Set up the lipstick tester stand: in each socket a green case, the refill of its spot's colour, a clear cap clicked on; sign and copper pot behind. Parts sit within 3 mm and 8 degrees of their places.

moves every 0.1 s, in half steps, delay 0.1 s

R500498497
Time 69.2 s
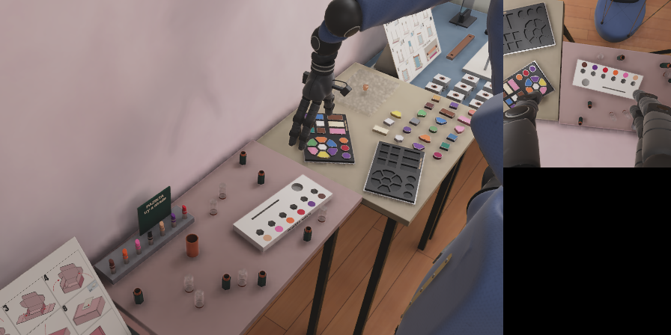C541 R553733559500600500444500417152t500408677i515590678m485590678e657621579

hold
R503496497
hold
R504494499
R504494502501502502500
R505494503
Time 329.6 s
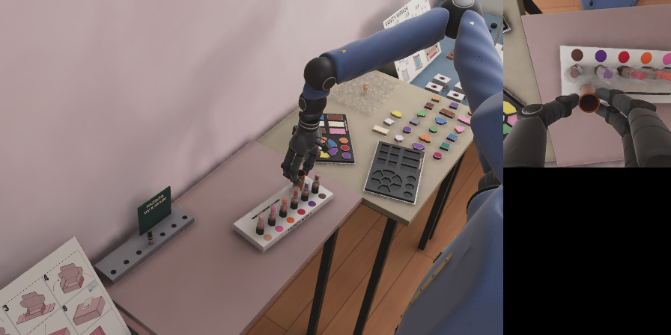C541 R549785565497600497429496430025t500476677i515524678m485523678e649668601

R500506497
R500506497
R500506497
R500506497
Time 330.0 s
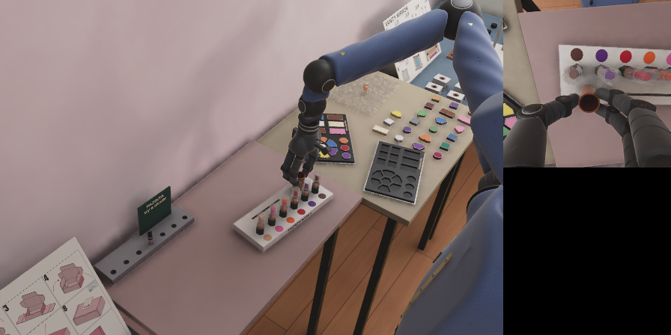C541 R548787565497600498429496430025t500476677i515524678m485523678e649669601

hold
R500500497
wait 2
Rt500510496i500491497m500492497
Rt500504499i500497499m500497499
Rt500499500i500501500m500501500
Rt500498500i500502500m500502500
Rt500497500i500503500m500503500
Rt500496500i500504500m500504500
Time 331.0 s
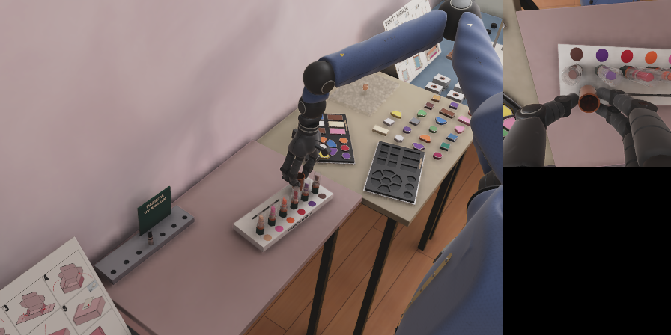C541 R548787565497600498429496430028t500474677i515526678m485524678e648669601

Rt500491500i500509500m500509500
Rt500493500i500506500m500507500
hold
hold
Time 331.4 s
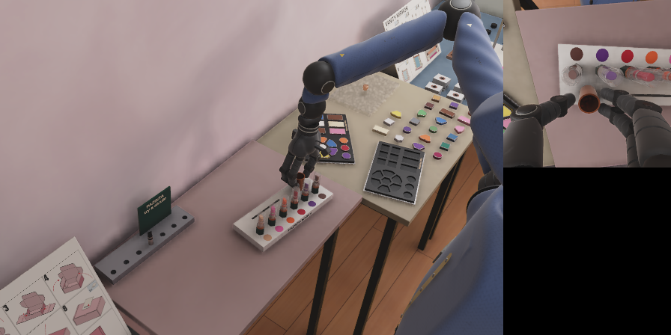C541 R548788565497600498429496430044t500466677i515533678m485532678e648670601

R500494497
R500478497e510490499
R498458494e512482498
R479446484500498503500e495476494
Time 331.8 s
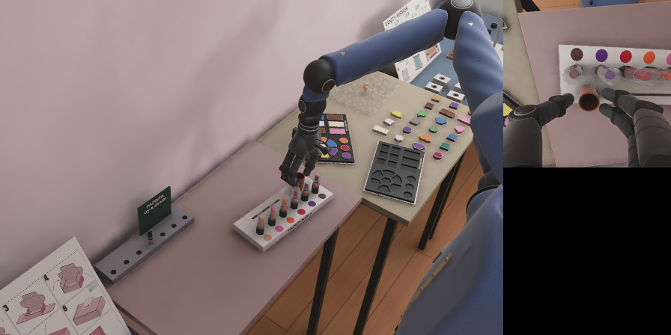C541 R548784564497600497429496430045t500466677i515533678m485533678e649667601

R456446470500494503500e471474493
R430466455501490504500e437478491
R412486446501488507500e419484488
R405498441501486507500
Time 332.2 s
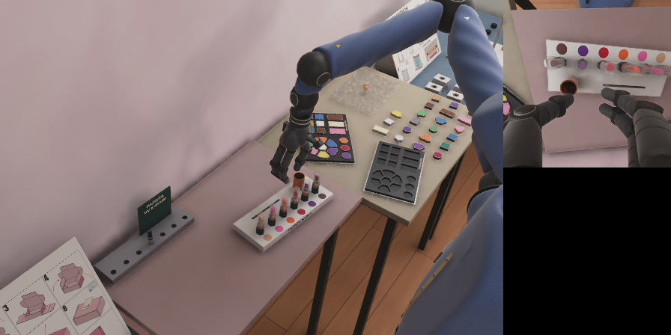C541 R535777556493600497433494426045t500465677i515533678m485533678e637662598

R407498440499486508500
R407498440499486511500e418502483
R407498440500486513500e421500481
R407498440500484513500e422502480
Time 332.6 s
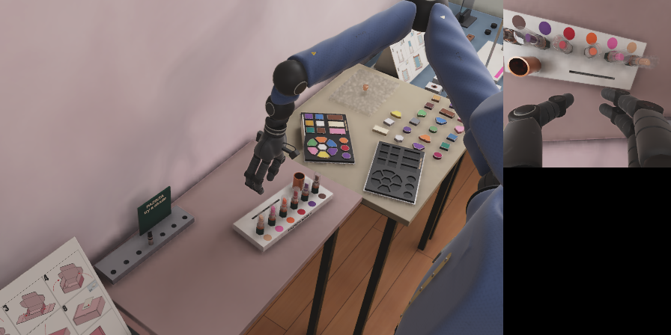C541 R515777544488599496442490419045t500465677i515533678m485533678e618660594

R407500440501484510500e425504480
R405498441499484511500e425508477
R406500439500482513500e427512476
R407498440500482513500e427514473
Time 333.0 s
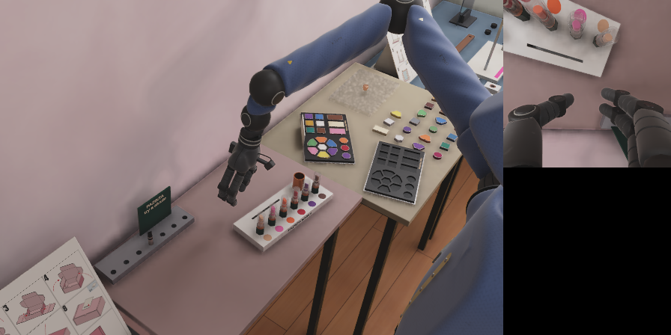C541 R495778532482598495453486413045t500465677i515533678m485533678e601660588

R405498441500484513500e427514470
R407500443500484513500e427514467
R405498441500484513500e428514464
R407498440501486510500e429514463
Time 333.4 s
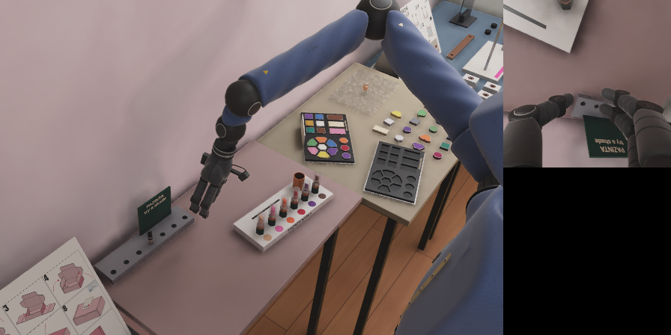C541 R475778520475597492465484408045t500465677i515533678m485533678e585662581

R407502440501486510500e431516462
R407508443501486510500e429524460
R411516447501488510500e432528461
R430530457501490510500e443534467
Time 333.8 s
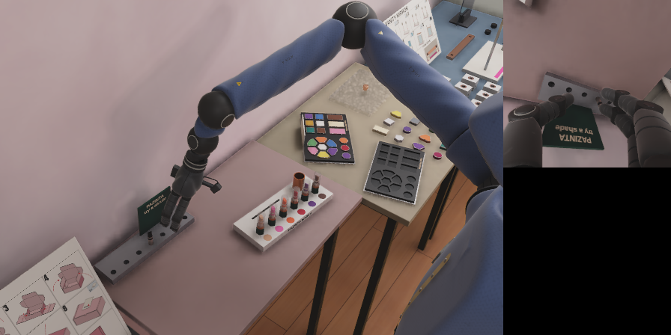C541 R455780507471595490475482405045t500465677i515533678m485533678e569665571

R451538468501492507500e462536480
R476534484500496506500e477534491
R489526493
R499516498500498503500
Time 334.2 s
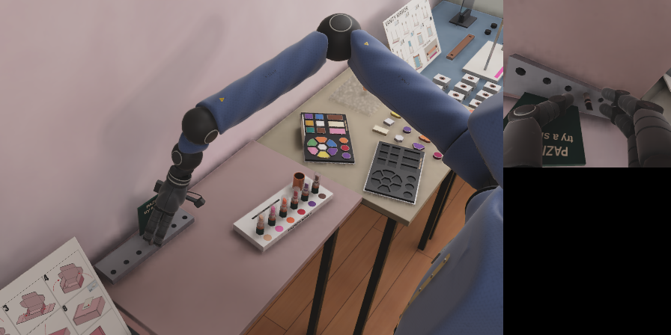C541 R448787503468594488479481404045t500465677i515533678m485533678e563670568

R503512497
R500504497501500502500
hold
hold
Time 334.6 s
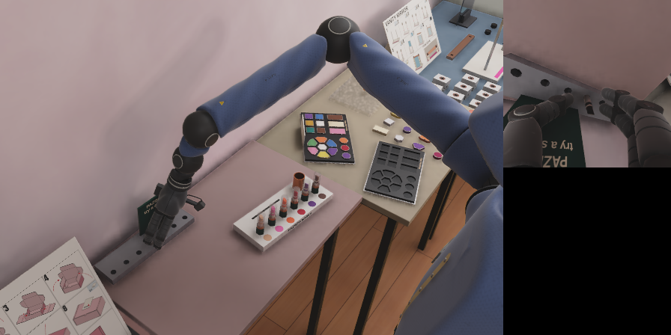C541 R448789503468594489479481404045t500465677i515533678m485533678e563671568

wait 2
R502500499
R503502497
R503506497
R502506496
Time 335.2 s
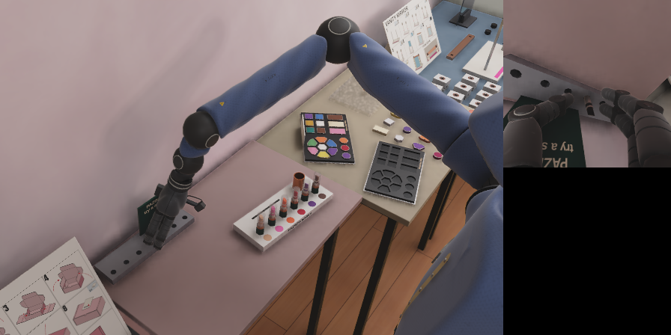C541 R448790503468594489479481404045t500465677i515533678m485533678e563672568

R500506497
R500506497
R503506497
R502504496
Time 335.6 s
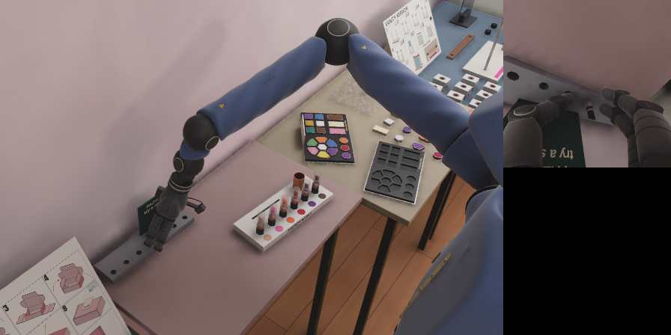C541 R449792503468594489479481404045t500465677i515533678m485533678e563673569

R500502497
R500502497
R502502499
R502502499
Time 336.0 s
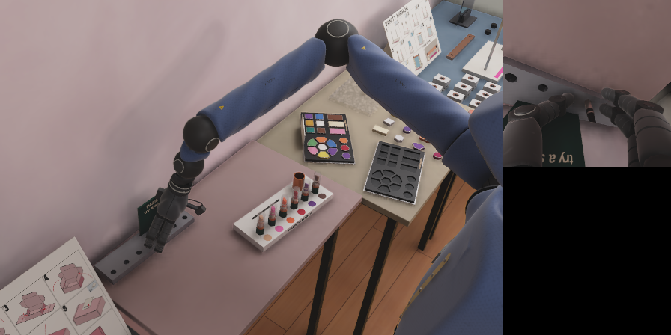C541 R449793503467594489479481404045t500466676i515533678m485533678e563674569

R500504497
R500498497
hold
hold
Rt500499500
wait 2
R502498496t500498501
R505498493500502500500
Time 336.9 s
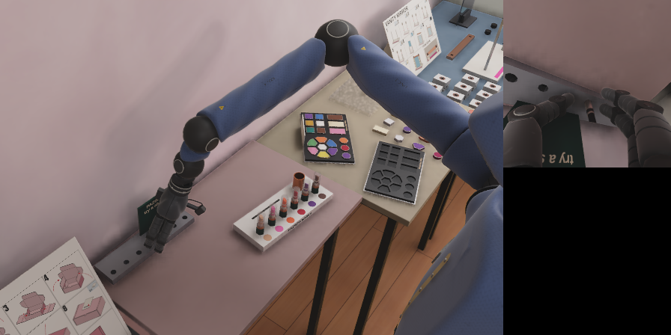C541 R449793503468594489479481404045t500466676i515533678m485533678e563674568

R506498492500504500500
R509498489500506500500t500499500
R511498488500508500500
R512500487499510498500
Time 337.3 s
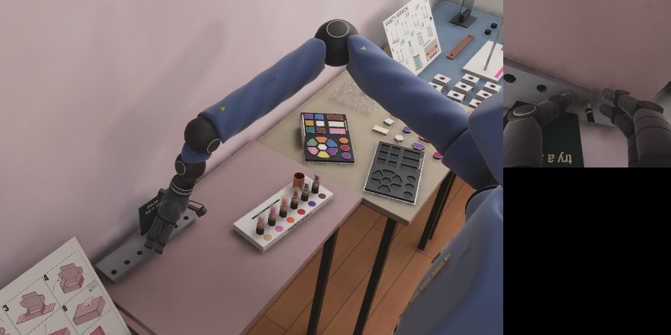C541 R449793502467594490477481405046t500465677i515533678m485533678e563674569

R512500487499510498500
R512500487500508500500
R510500487500508500500t500501500
R510500487t500501500
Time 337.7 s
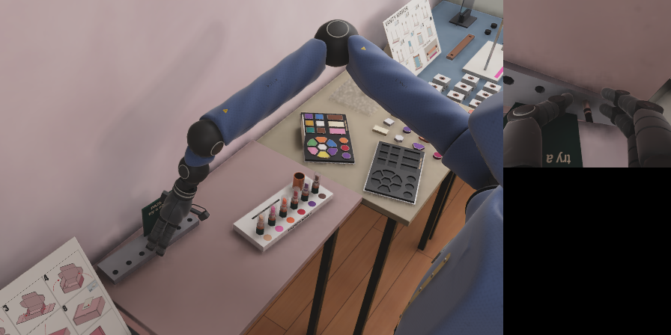C541 R451792500466594492471481406047t500464677i515533678m485533678e562674569

R509500489499506498500
R506500492
R503494495
R503488495t500502500
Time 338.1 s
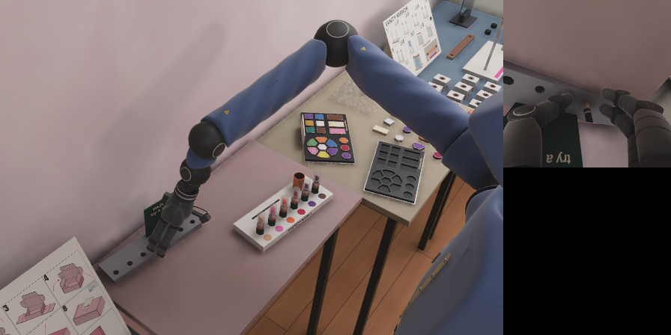C541 R452792499466594492468481407047t500464677i515533678m485533678e562674568

R502474496
R500462497
R500454497e505472496
R500454497t500499500
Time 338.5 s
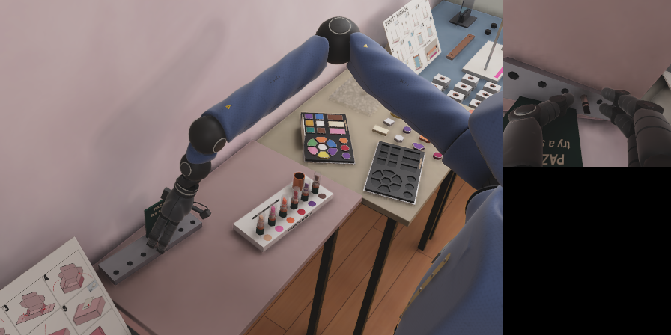C541 R453786499466594492468481407045t500466677i515533678m485533678e563670568

R500460497
R502468499
R500478500
R499488498
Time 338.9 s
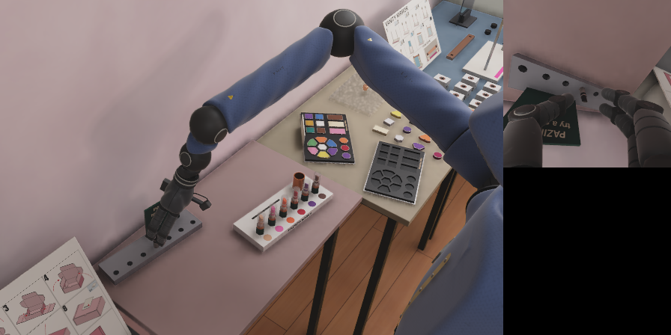C541 R453780499466594492468481407046t500465677i515533678m485533678e564667568

hold
hold
hold
R502488499503494497500t500509500i500491500m500491500
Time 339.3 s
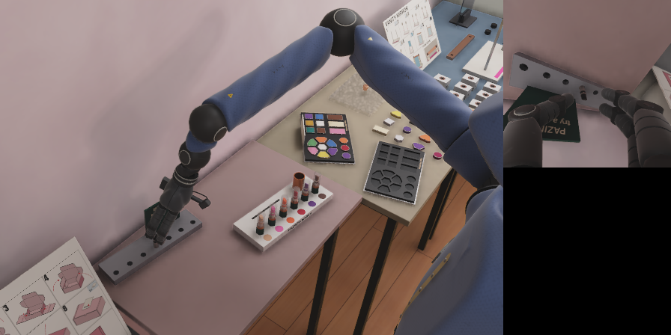C541 R452779499466594492468481407046t500465677i515533678m485533678e565666568

R502476499505486496500t500513500i500488500m500488500
R500466500509476495500t500505500i500496500m500497500
R498462504510468494500t500505498i500496499m500496499
R498462507512464492500t500503500i500496500m500496500e493460477
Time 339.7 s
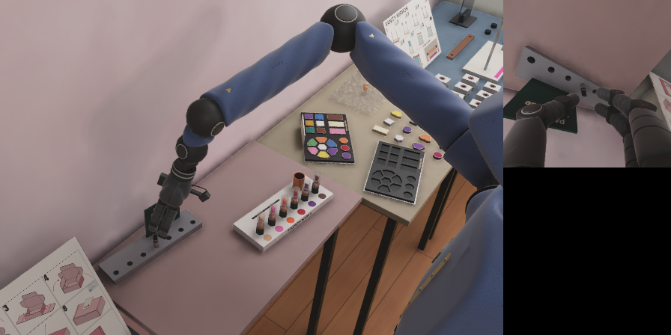C541 R452774499470595492480486403029t500474677i515525678m485525678e564662566

R499466511511462491500t500505499i500496499m500496499e491460474
R498466513512462492500t500508497i500494498m500494498
R497470515512464492500t500501500i500498500m500498500
R497474515512464492500t500502500i500498500m500498500
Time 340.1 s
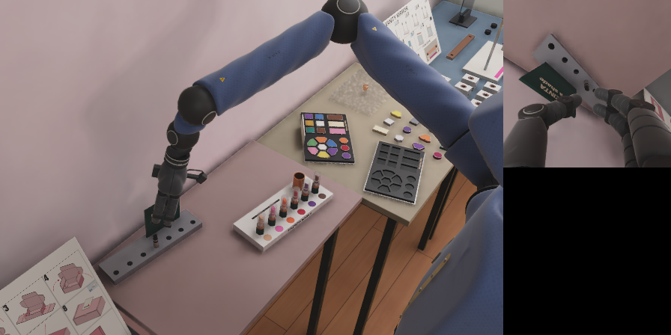C541 R452767503478597493509495401016t500481675i515520677m485520677e563652560

R496474517512464492500t500505499i500496499m500496499
R497474521512464492500t500498501i500501501m500501501
R497476521513464491500e484466463
R497478521513462491500e482466460
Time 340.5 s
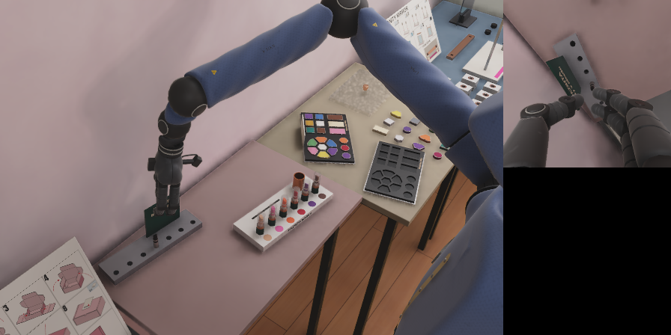C541 R451762508485599496535502406017t500480676i515520678m485519678e561645554

R498480523512462492500e483470462
R498482525511464491500
R498486528512466492500
R497496524510468494500
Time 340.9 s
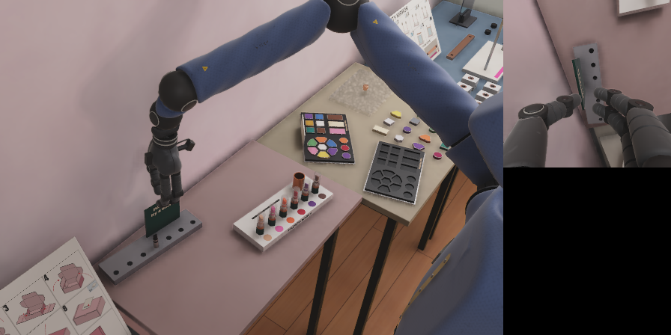C541 R451759513491600500557505418020t500479676i515521678m485520678e559639548

R498508520509474495500
R499512511507482496500
R500510503506490498500
R500508497503494497500
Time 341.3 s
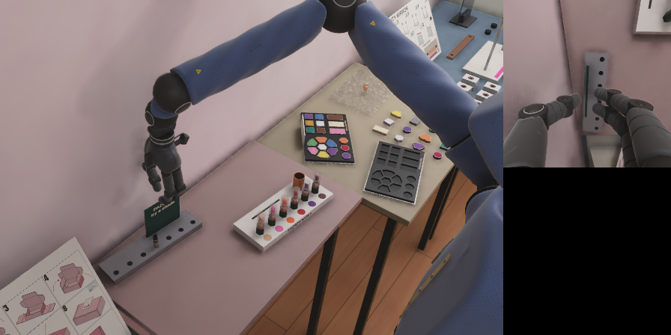C541 R450761517494600505570508429020t500478676i515521678m485520678e556637543

R502506496
hold
R502500499
hold
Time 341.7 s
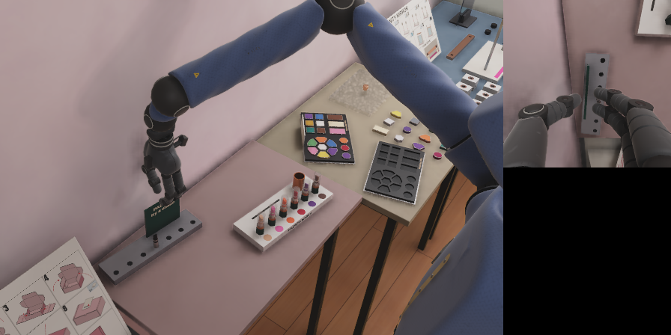C541 R451762517495600505571507430020t500478676i515521678m485520678e555638543

hold
hold
R498512501
R498526504
R498534504499500498500
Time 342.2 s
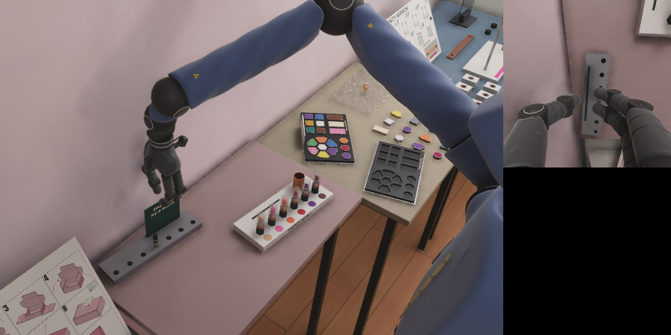C541 R450764517495600505571507430020t500478676i515521678m485520678e555638543

R499532498
R500524497
R502516496
R502506496
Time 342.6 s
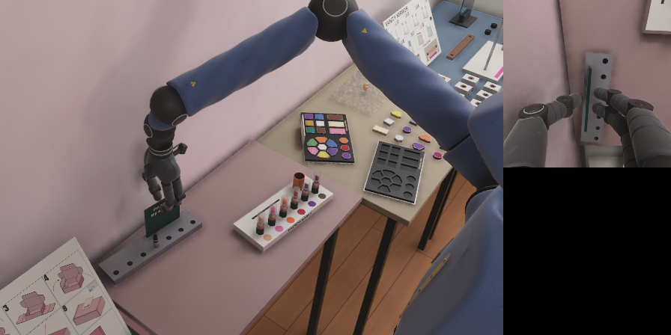C541 R450771518495600505571507430020t500478676i515521678m485520678e553643544

hold
hold
Rt500504500i500495500m500496500
Rm500495500
Rt500505500i500494500m500495500
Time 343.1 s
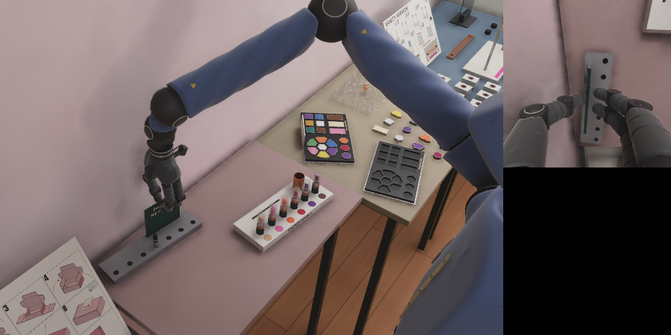C541 R450772518495600505571507430014t500481676i515518678m485518678e553644544

Rt500504500i500494500m500495500
Rt500504500i500494500m500495500
Rt500504500i500494500m500495500
Rt500504501i500494500m500494500
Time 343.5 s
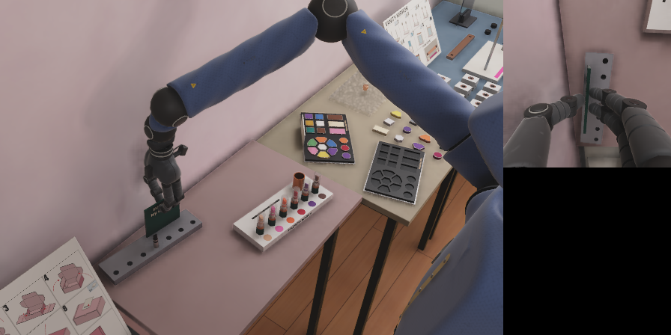C541 R450772518495600505571507430005t500485676i515512678m485513678e553644544

Rt500499500i500499499m500494499
Rt500508496i500493496m500494497
Rt500517491i500487493m500489494
R500496497t500523488i500483492m500485492
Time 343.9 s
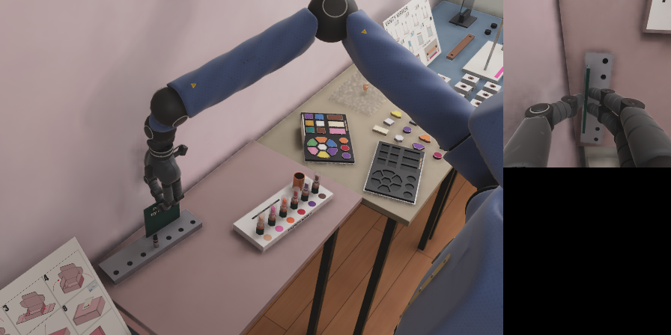C541 R450772518495600505571507430000t500487676i515509678m485509678e553644544

R500482497e499492493
R503466497
R517458501
R536462509
